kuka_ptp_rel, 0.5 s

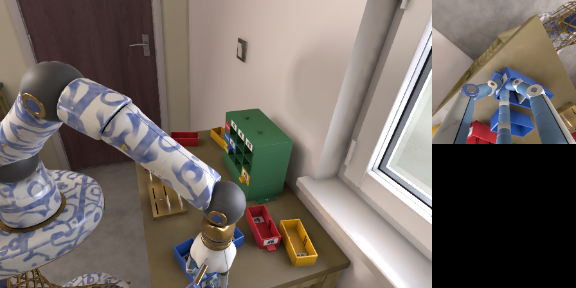R joints 47 43 11 83 -4 62 -143, 462 -315 44, -5 12 -99, -30 95 13, 4, tips 0 -12 147, 9 5 146, -6 4 147. Torso joints 514. Base. Camera 347 -651 619, 28 80 -53, 95 -31 4

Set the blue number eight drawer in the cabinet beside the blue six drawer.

PTP_REL {A1 -6.68, A2 -9.36, A3 -2.33, A4 4.45, A5 2.96, A6 3.62, A7 20.99}
GRIP(38.3)
SET_thumb({thumb_x 0.0, thumb_y 24.6, thumb_z -18.7})
SET_index({index_x -28.9, index_y -16.1, index_z -30.1})
SET_middle({middle_x 28.5, middle_y -16.3, middle_z -30.9})
